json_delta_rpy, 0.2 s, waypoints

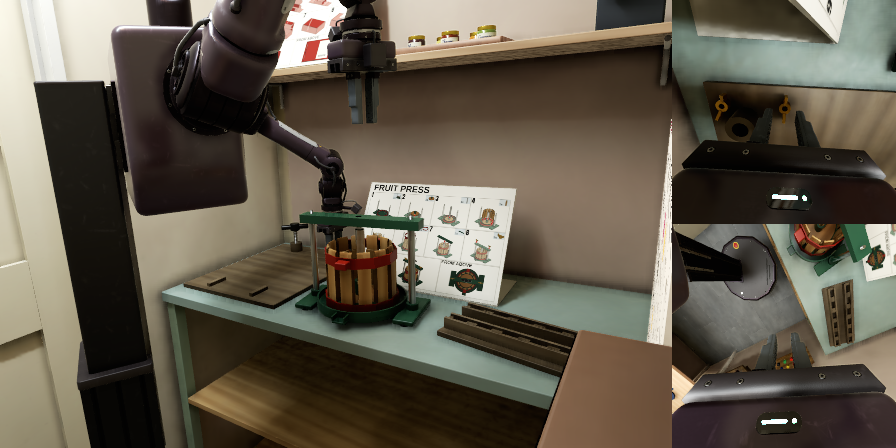R 334 -141 481, 0 0 -100, 99 12 0, 20. L 534 438 59, 0 -1 -100, -88 -47 1, 32. Base. Camera -75 -865 495, 42 88 -23, 90 -44 -5

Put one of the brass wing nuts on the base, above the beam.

{"right": {"position": {"x": -0.2, "y": 0.1, "z": 0.1}, "rotation": {"roll": 0.1, "pitch": 0.0, "yaw": 0.0}}, "left": {"position": {"x": 0.2, "y": -1.6, "z": -13.7}}, "base": {"forward": 0.0, "left": -0.1, "turn_left": 0.0}}
